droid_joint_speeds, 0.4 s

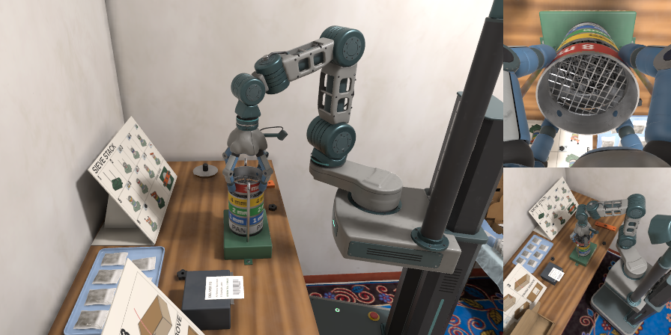R joints 25 -61 -6 122 0 65 -25, 438 93 1020, 0 0 -100, 49 87 0, 96, tips 0 -56 157, 57 0 157, 0 59 158, -58 0 157. Torso joints 591. Base. Camera 264 956 1529, 16 -87 -47, -98 -19 2

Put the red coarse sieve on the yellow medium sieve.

[0.00, 0.00, 0.01, 0.02, 0.00, -0.02, 0.00, 0.49, 0.000, 0.000, 0.000, 0.000, 0.000, 0.000, -0.003, 0.000, 0.000, 0.000, 0.000, 0.000, 0.000, 0.000, 0.000, 0.000]
